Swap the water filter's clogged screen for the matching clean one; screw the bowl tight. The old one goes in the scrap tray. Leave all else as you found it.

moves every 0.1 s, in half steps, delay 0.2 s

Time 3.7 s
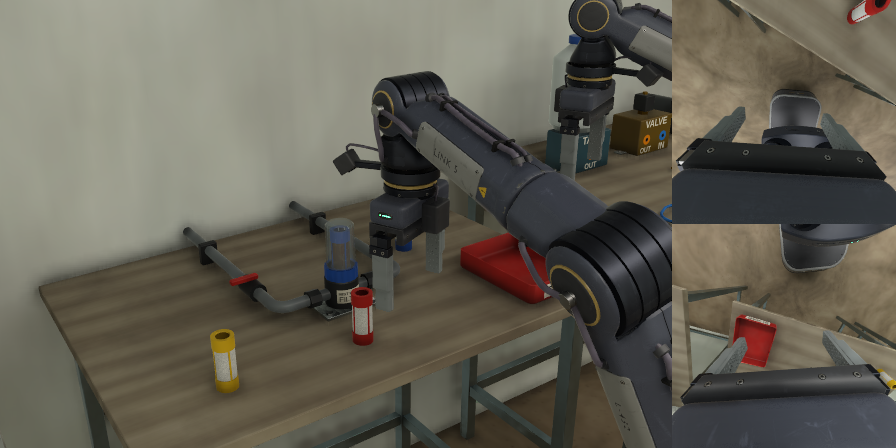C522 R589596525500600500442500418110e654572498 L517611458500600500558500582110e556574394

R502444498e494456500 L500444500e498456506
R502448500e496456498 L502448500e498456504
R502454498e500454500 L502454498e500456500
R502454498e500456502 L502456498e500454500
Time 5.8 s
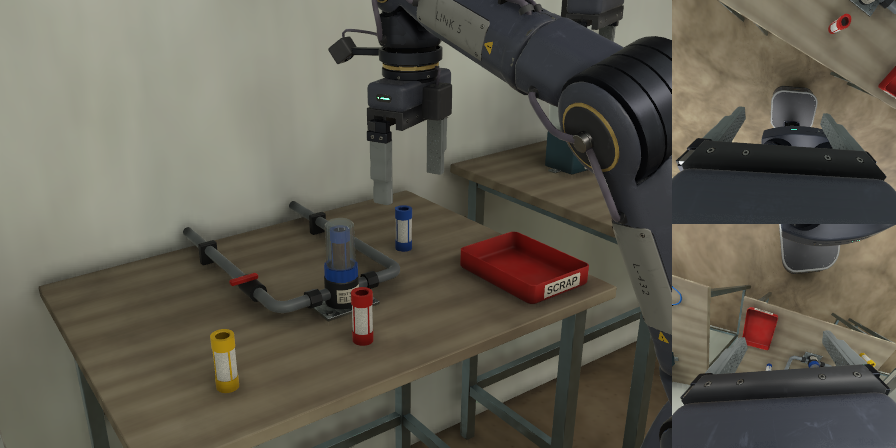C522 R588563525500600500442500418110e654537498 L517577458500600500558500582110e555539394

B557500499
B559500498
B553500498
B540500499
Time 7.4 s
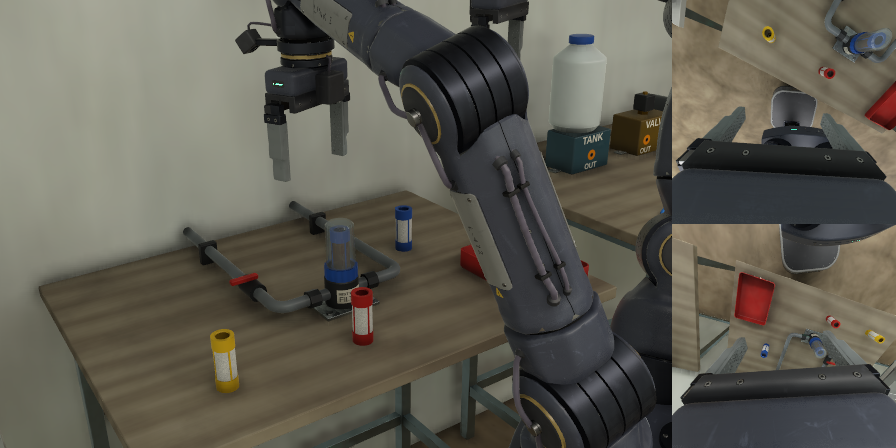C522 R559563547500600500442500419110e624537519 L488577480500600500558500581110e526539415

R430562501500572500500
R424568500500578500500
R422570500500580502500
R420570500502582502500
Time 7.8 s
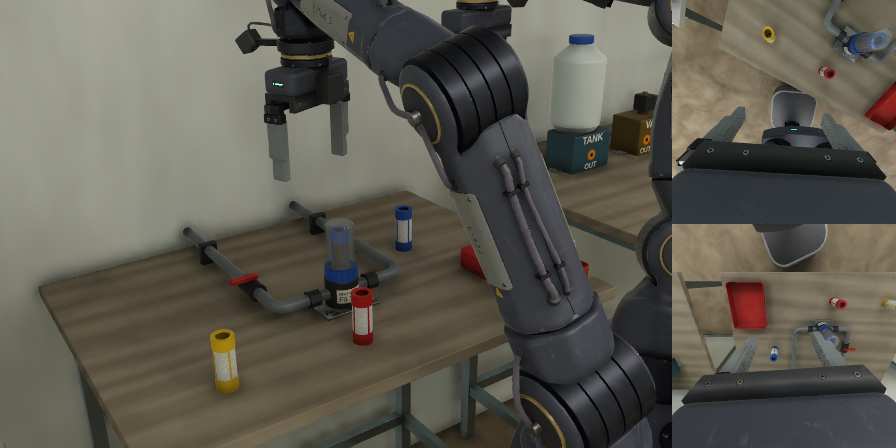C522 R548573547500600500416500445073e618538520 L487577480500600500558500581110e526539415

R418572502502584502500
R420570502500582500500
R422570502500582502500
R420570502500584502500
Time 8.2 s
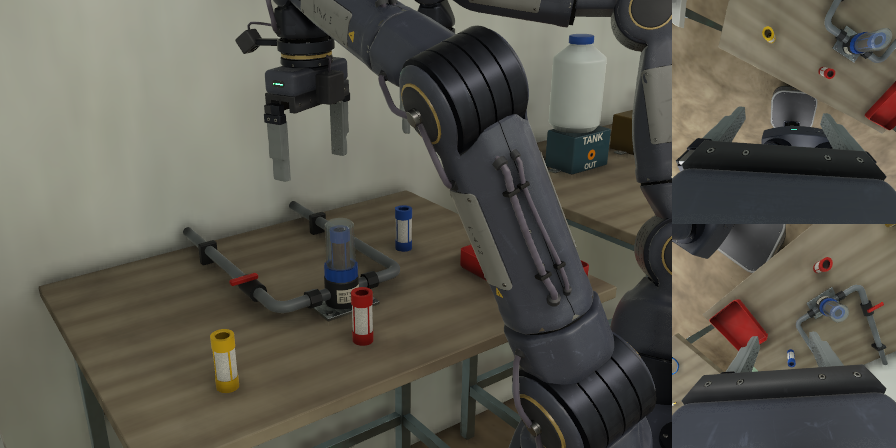C522 R531588548500600500400500501072e605539522 L487577480500600500558500581110e526539415

R422568502500582502500
R418572502500584502500
R420570502502582502500
R424566502502578502500
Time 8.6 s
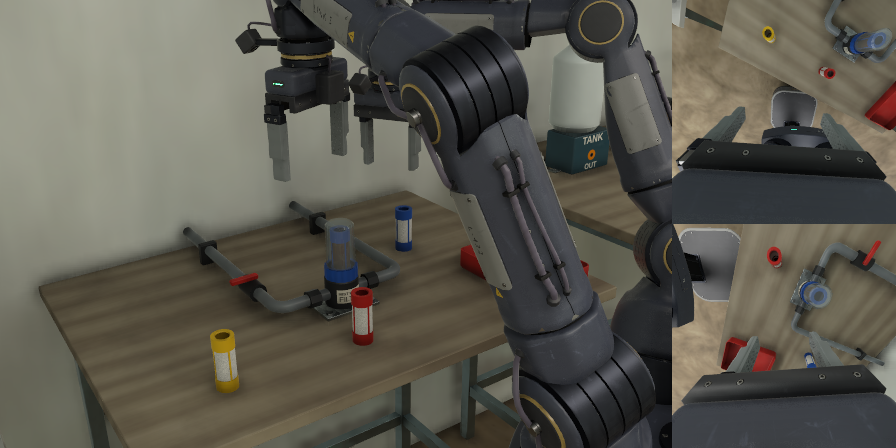C522 R515603548500600500417501556072e588544523 L488577480500600500558500581110e526539415

R430562501500572502500
R446548501500556500500
R466530501500538500500
R484514500500520502500
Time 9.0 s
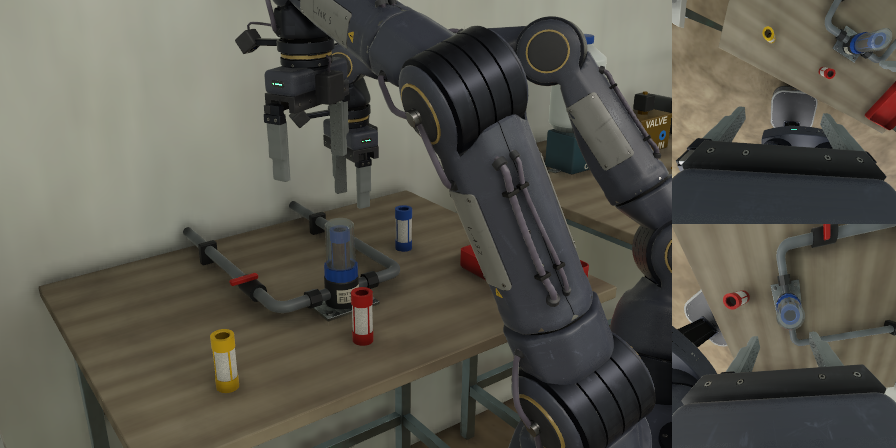C522 R498617549500600500460500592072e572552521 L487577480500600500558500581110e526539415

hold
hold
hold
hold
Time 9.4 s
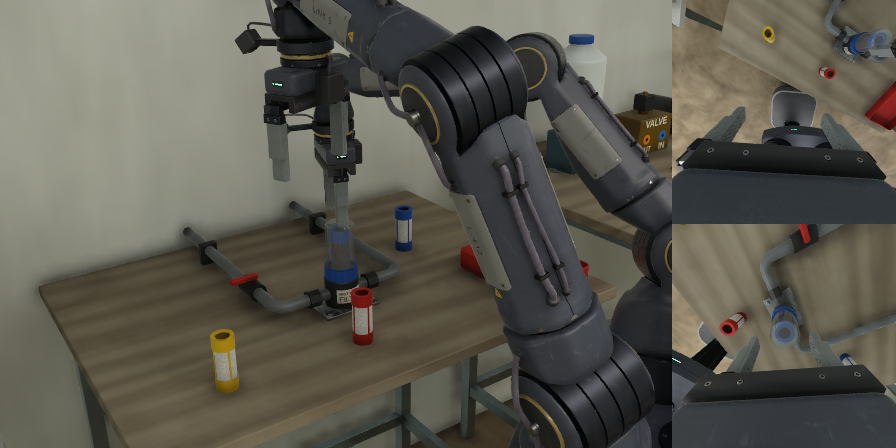C522 R493622549500600500477500597072e566556521 L487577480500600500558500581110e526539415

hold
hold
R504496498
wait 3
R504520500500520500500
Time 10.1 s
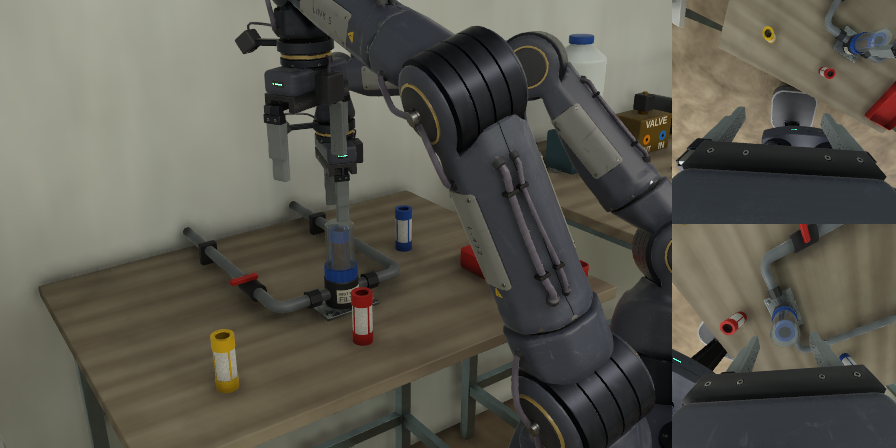C522 R494621549500600500477500597072e567555521 L487577480500600500558500581110e526539415

R504542500500542500500
R504562500500562500500
R504570500500572500500
R504564500500562500500e476512479
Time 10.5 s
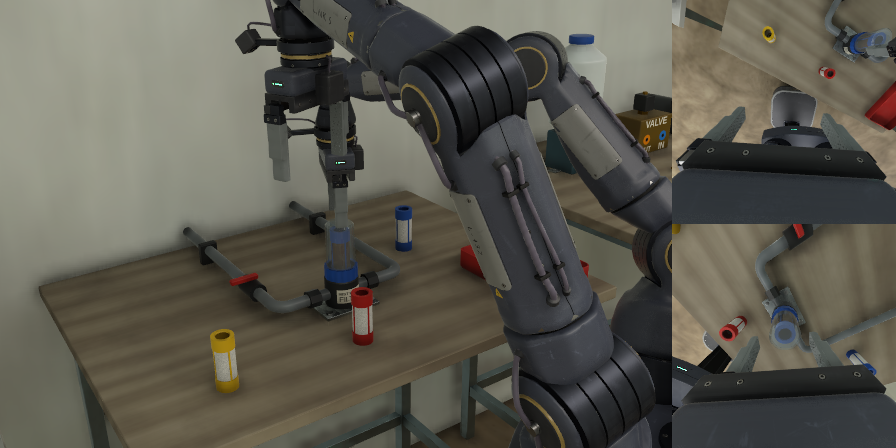C522 R494625549500600500490500600072e566555520 L487577480500600500558500581110e526539415

R504546500500546500460e465512453
R502524500502526502460e471510453
R502508500502510502460e483506472
hold
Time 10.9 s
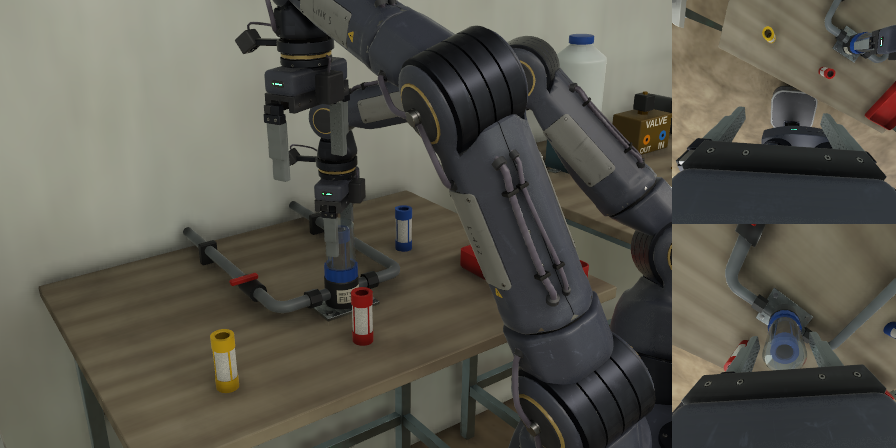C522 R494638550500600500533500594072e561557515 L487577480500600500558500581110e526539415

R502500500500500500460
R502500498500498500460 L502500500
R502500498500498500490
R502500498500498500490
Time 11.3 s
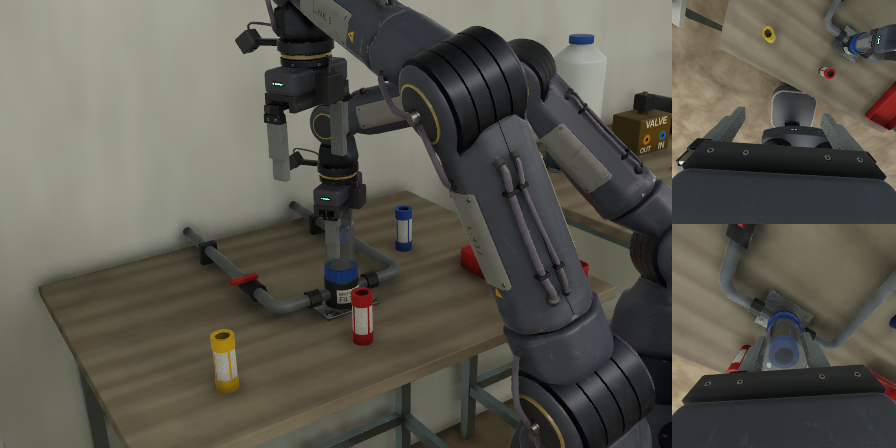C522 R494640550500600500538500593051e559558511 L487577480500600500558500581110e526539415

R502500498500498500490
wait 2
R502500498500470500500
R502498498500438500500
R502498498500408500500
R502498498500390500500
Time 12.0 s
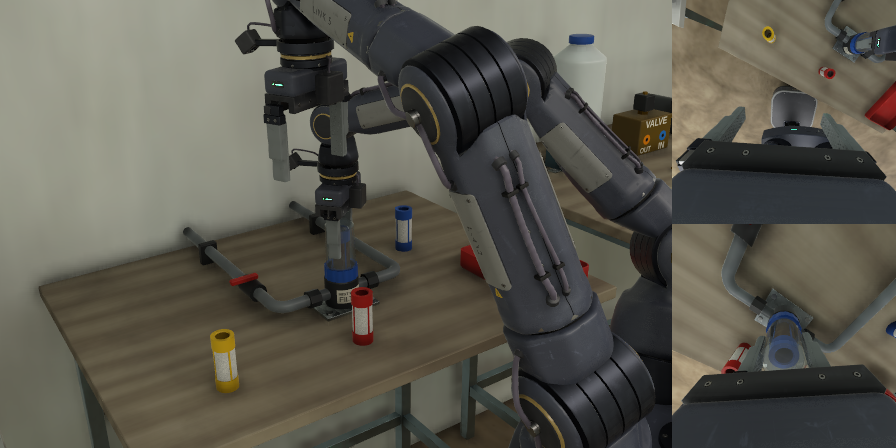C522 R494640550500600500526500597051e560558512 L487578480500600500558500581110e526539415

R502498498500384500500
R502498498500384498500
R502498498500382498500
R502498498500382500500
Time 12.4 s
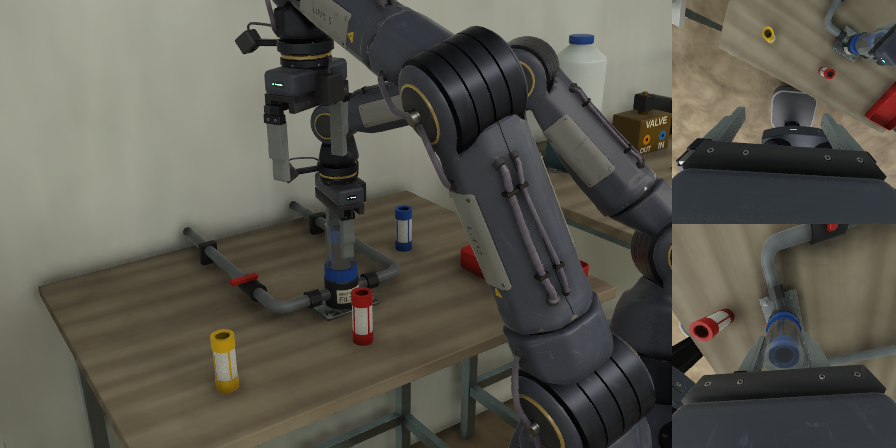C522 R494640550499600500462500592051e562557517 L487577481500600500558500581110e526539415

R502498498500382500500
R502498496502382500500
R502498496502382500500
R502498498502382500500
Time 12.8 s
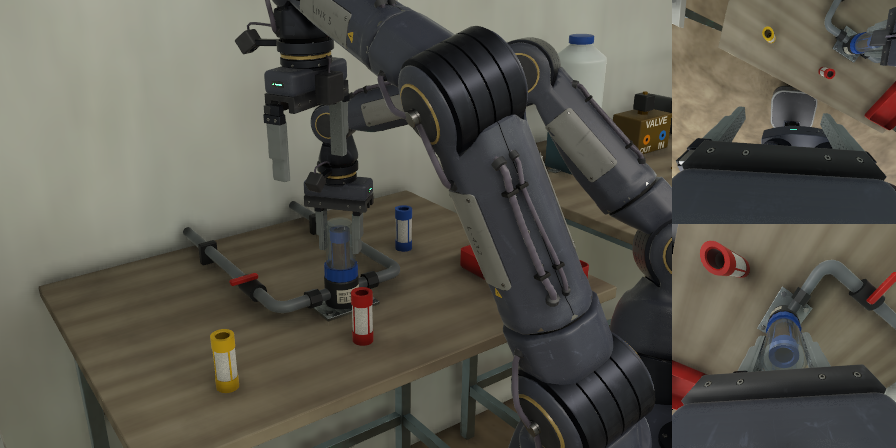C522 R494639550500600500403500523051e565558522 L487577481500600500558500581110e526539415

R502498498502384500500
R502498498502382500500
R502498498502384500500
R504498498502384500500
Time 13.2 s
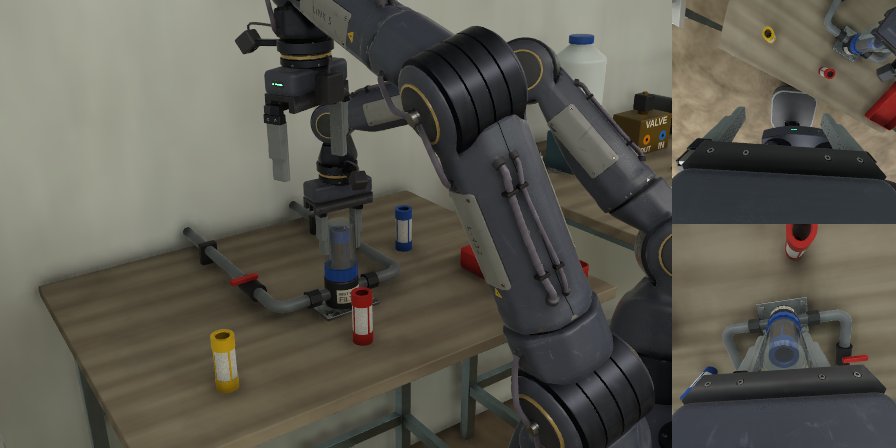C522 R494639550500600500418500443051e567559527 L487577480500600500558500581110e526539415

R504498498502384500500
R504498498502382500500
R504498498502380500500
R504498498500384502500
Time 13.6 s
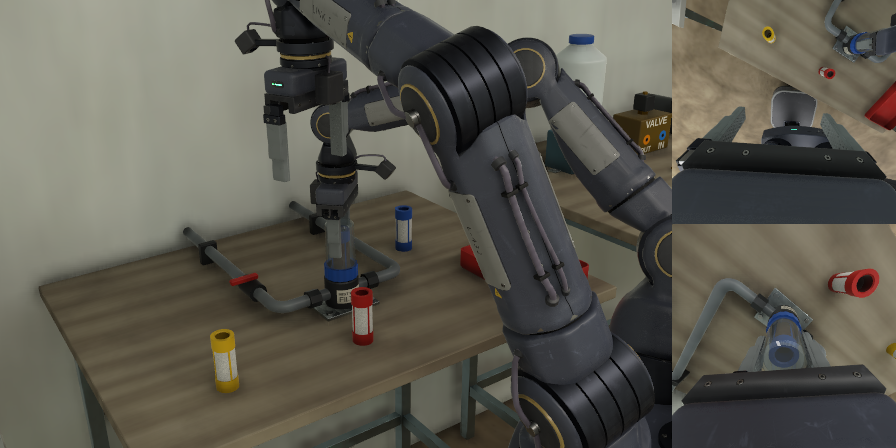C522 R494639550500600500487500401051e568560532 L487578480500600500558500581110e526539415

R504498500500384502500
R502498500500382502500
R502498500500382502500
R502498500500384502500
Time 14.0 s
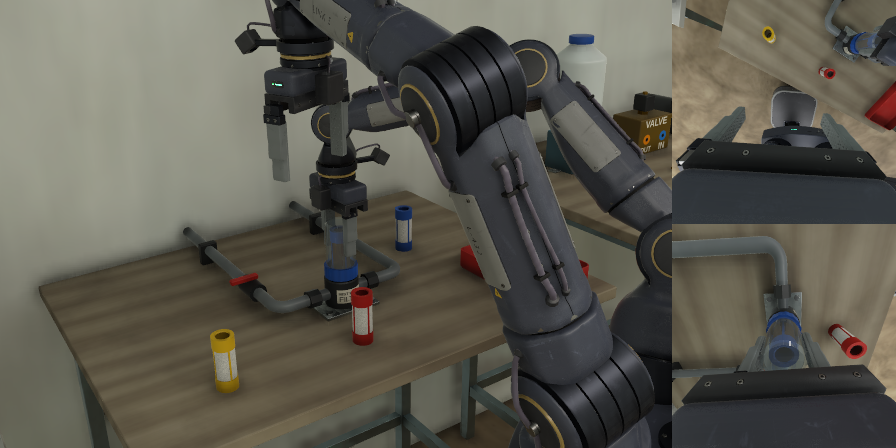C522 R494639550500600500565500424051e570562536 L487577480500600500558500581110e526539415

R502500500500382502500
R502500500500384500500
R502500500500384500500
R502500500500384500500
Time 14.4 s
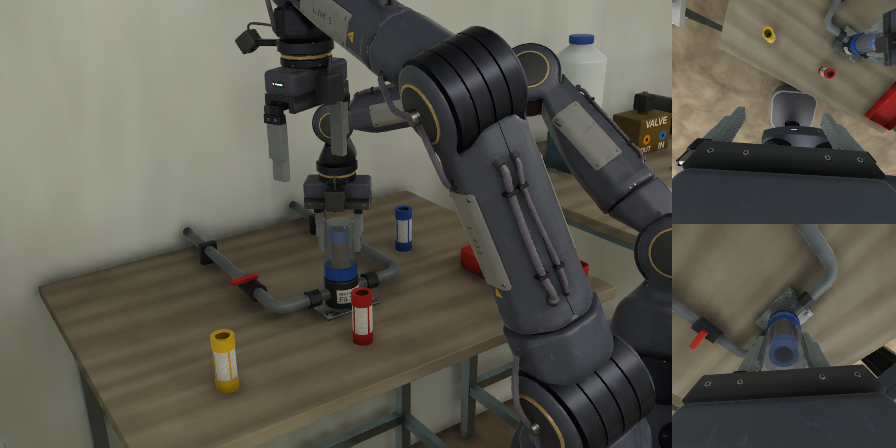C522 R494639550500600500600500498051e571565540 L487577480500600500558500581110e526539415

R502500500500384500500e505522524
R502500500500386500500
R500500500500398500500
R500500500500420500500
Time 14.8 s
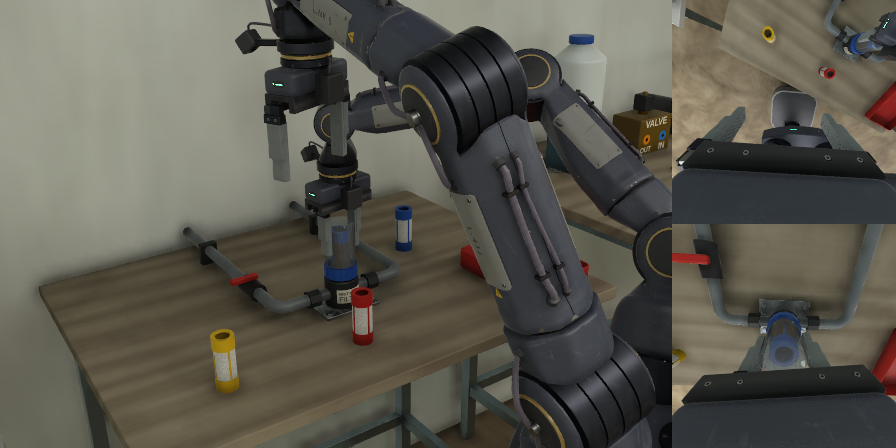C522 R494639550500600500569500572051e572568544 L487578480500600500558500581110e526539415

R500500500500454500500
hold
R500500500500498500500
hold
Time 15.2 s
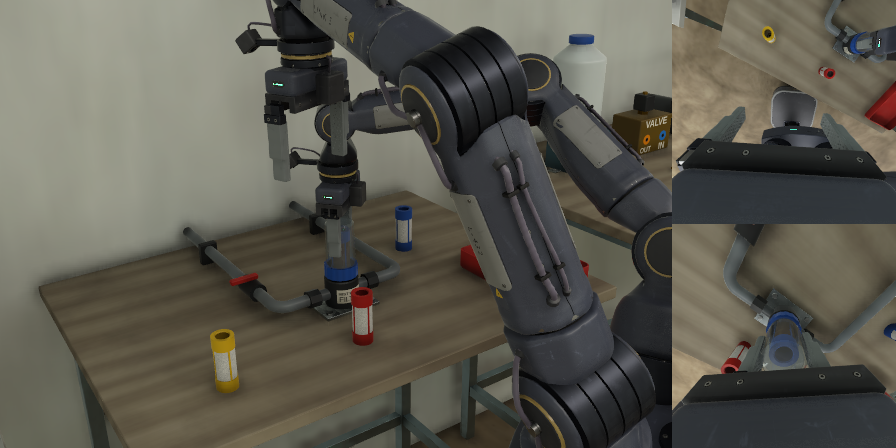C522 R494639550500600500528500596051e572570547 L488577480500600500558500581110e526539415

R500500500500500500510
R500498500500500500509
hold
R500496500
R500496500500506500500
R502498498500530500500
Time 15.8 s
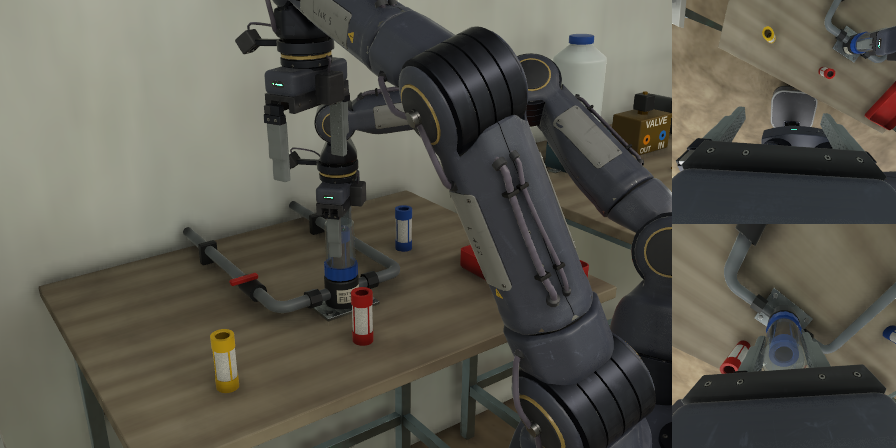C522 R494639550500600500527500596051e572570547 L487577480500600500558500581110e526539415

R502498498500560500500
R502498498500588500500
R502498498500608500500
R502498498500614500500
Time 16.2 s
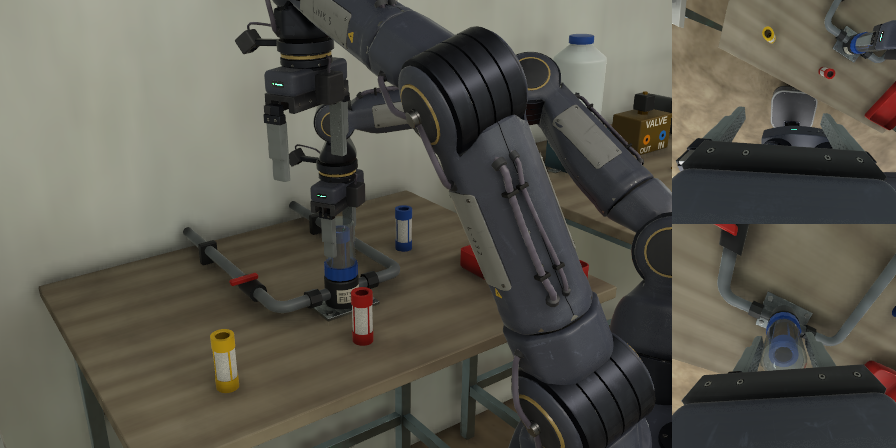C522 R494639550500600500554500584060e572570546 L487577480500600500558500581110e526539415

R502498498500618502500
R502498498500616502500
R502498500500618500500
R502498500500618500500
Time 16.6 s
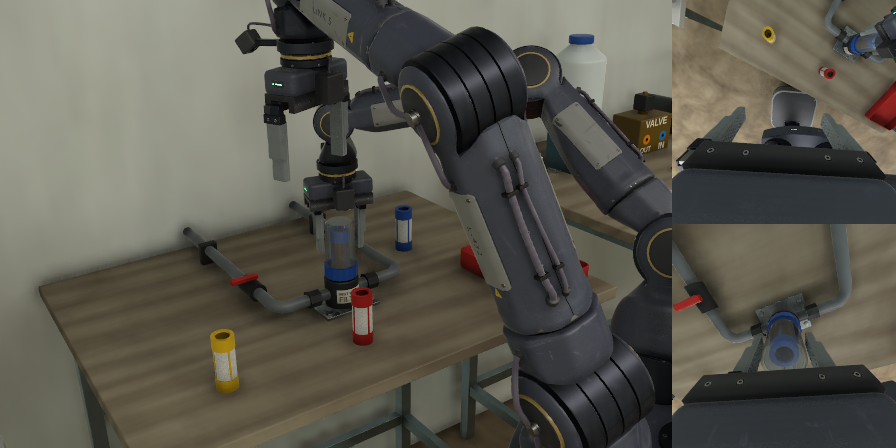C522 R494639550500600500598500519060e571566542 L487577480500600500558500581110e526539415

R502498500500618500500
R502498498500616500500
R500498498500618500500e492494486
R502498498500618500500
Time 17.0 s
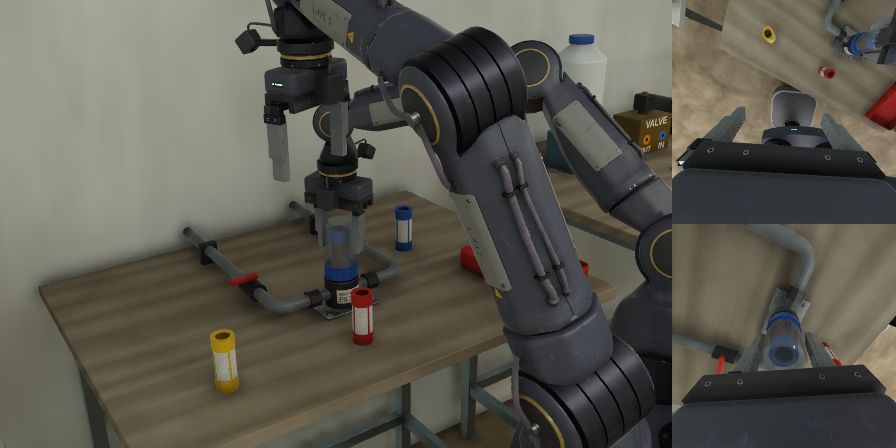C522 R494639550500600500580500440060e571563538 L487577480500600500558500581110e526539415

R502500500500618500500
R502500500500616500500
R502498498500616500500
R502498498500616502500
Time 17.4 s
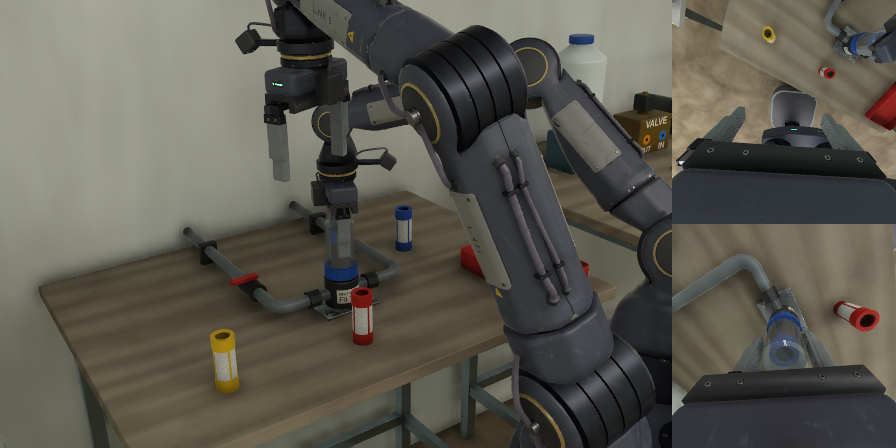C522 R494639550500600500508500400060e569561535 L487578480500600500558500581110e526539415

R502498500500616502500
R502498500500616500500
R502498500500616500500
R502500498500616500500
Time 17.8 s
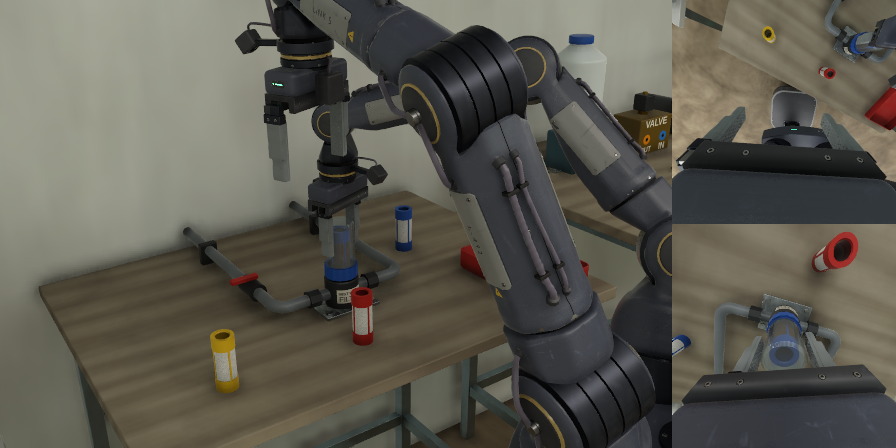C522 R494639550500600500432500427060e568559530 L487577480500600500558500581110e526539415

R502500498500618500500
R502498498500618500500
R502498500500616500500
R502498500500618502500
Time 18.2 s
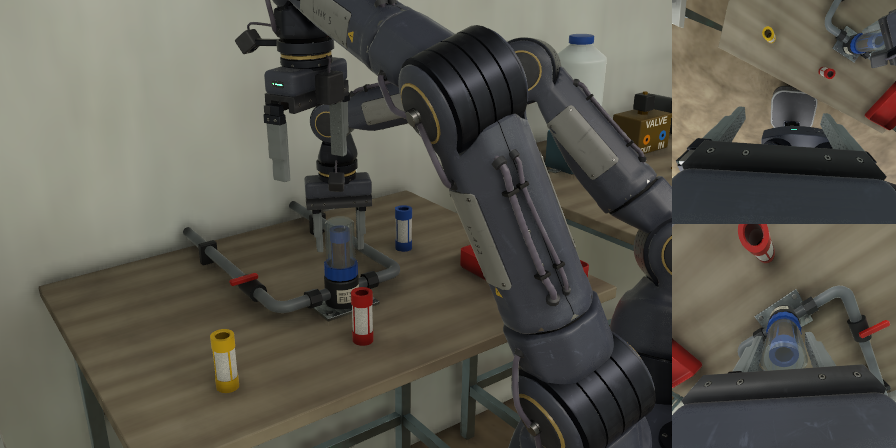C522 R494639550500600500400500491060e566558525 L487577480500600500558500581110e526539415

R502498500500618502500
R502498498500618500500
R502498500500614500500
R502500500500616500500
